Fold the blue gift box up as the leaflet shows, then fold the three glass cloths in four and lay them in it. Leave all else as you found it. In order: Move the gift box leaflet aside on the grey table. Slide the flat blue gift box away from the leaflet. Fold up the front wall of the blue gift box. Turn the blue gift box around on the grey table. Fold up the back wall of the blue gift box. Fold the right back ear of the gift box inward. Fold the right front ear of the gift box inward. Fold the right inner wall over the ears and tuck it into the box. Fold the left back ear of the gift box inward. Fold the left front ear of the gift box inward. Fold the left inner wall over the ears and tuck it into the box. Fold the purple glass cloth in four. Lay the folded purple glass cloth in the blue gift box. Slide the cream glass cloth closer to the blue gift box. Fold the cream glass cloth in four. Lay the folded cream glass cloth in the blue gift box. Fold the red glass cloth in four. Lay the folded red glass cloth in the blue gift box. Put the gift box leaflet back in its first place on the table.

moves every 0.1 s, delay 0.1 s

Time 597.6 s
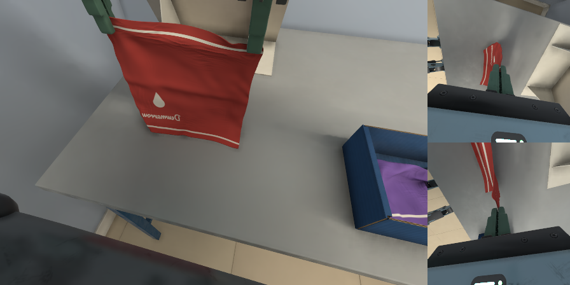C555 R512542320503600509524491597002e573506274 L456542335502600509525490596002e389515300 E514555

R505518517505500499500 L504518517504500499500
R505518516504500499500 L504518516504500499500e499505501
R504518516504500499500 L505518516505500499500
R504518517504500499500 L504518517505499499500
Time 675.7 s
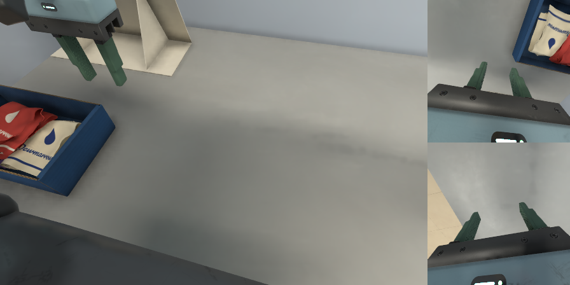C555 R594560271501600500524500597081e635530211 L451556321499600500403499525047e381520296 E514555

R500499500 L500499500
R500495500e500500502 L500495500e501502502
R500490500e500499503 L500490500e502501503
R500486500e499494503 L500486500e503497503
R500482499e499490502 L499481499e502493502
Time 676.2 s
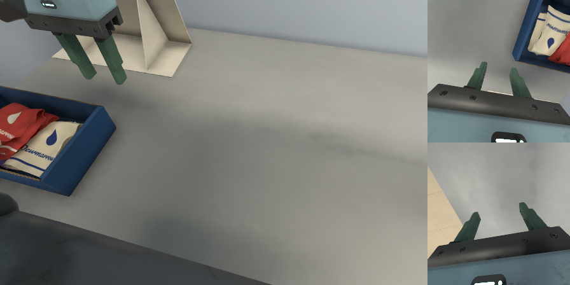C555 R594560272501600500524500597081e635532212 L451555322499600500403499525047e382522297 E514555

R500477500e498487503 L500477500e502489501
R500474500e498486505 L500474500501500500500e504487502
R500474500501500500500e498485504 L500474500e504487502
R500477500e498483502 L500476500e504484501
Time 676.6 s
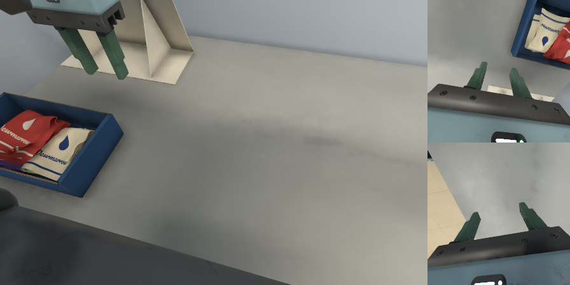C555 R595559274501600500524500597081e635535216 L452554324499600501403499525047e384527301 E514555

R500479500e498483502 L500479500e503483500
R500479500e498483503 L500480500e502484500
R500480500e498483502 L500481500e502486500
R500481500e499482500 L500481500e501484500
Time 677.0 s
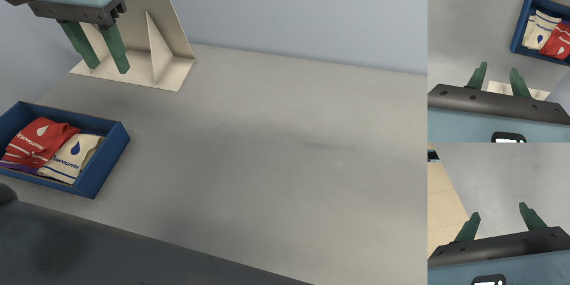C555 R596558276501600501524499597081e635537219 L452553326499600501403499525047e386529303 E514555

R500480500e499481500 L500480500e501483500
R500482500e498481500 L500481500e501484499
R500480500e498480500 L500479500e502484499
R500477500e498478499 L500477500e502482499
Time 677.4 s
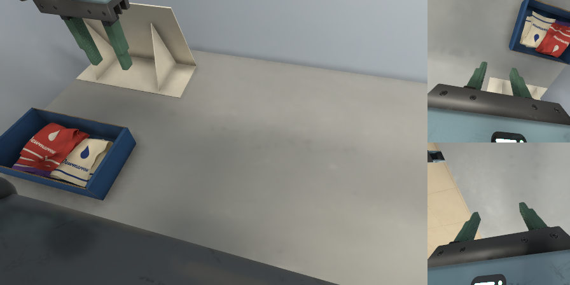C555 R596558279501600501524499597081e635538222 L453553329499600501403499525047e387531305 E514555

R500477500e498477499 L500478500e501481498
R500480500e498480499 L500480500e501483498
R500482500e498481498 L500482500e501484497
R500479500e498479498 L500479500501500499500e501481496
